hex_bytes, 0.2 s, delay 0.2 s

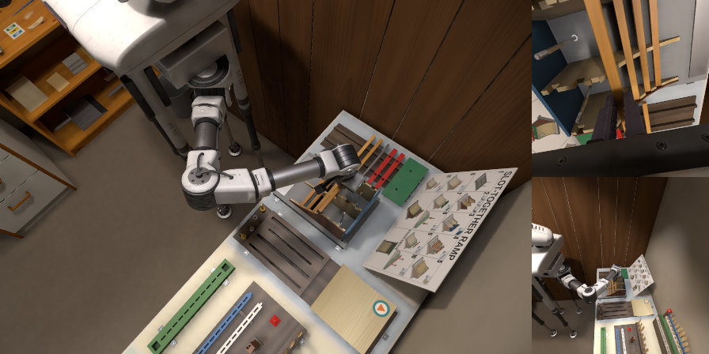R 153 987 397, 10 99 11, -75 0 66, 11. Base. Camera 1106, -8 91 40, 100 9 0

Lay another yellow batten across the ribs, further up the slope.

8087F28388027E07E3ED3800800800
